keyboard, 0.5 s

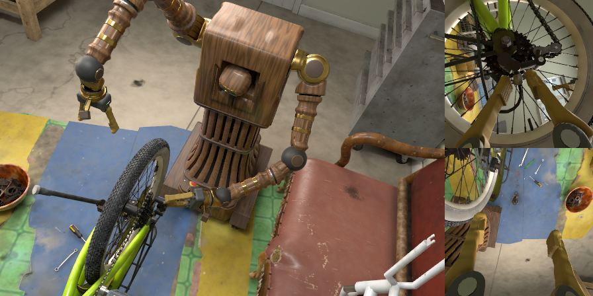R -258 867 774, 0 100 0, -94 0 33, 100. L -21 1086 639, -94 -19 -29, 22 -97 -8, 24. Camera 1648, 12 76 63, 99 -15 0

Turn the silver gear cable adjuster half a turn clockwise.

L> w1 j1 x24
